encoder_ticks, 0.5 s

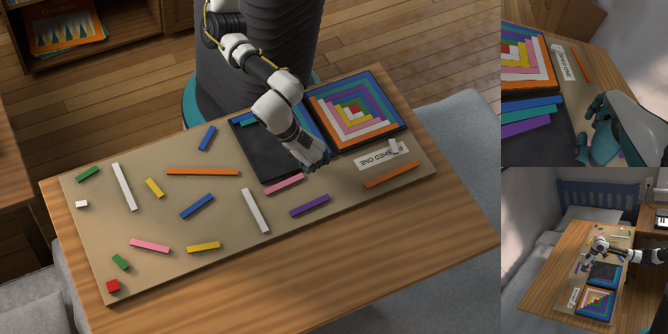R joints 33 25 78 44 -80 -31, 573 -351 53, -3 4 -100, 88 48 -1, 12, tips 17 28 106, 17 66 107, 6 43 74, -10 40 66, -21 39 60. Torso joints 347. Base. Camera 1146 -1094 1563, -37 35 -86, 64 77 4
2420,2334,2940,2554,1138,1691,12,17,28,106,17,66,107,6,43,74,-10,40,66,-21,39,60,347,0,0,2048

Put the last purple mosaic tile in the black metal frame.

2554,2249,2670,2236,1347,1986,12,17,28,106,17,67,107,6,43,74,-10,40,66,-21,39,59,347,0,0,2048
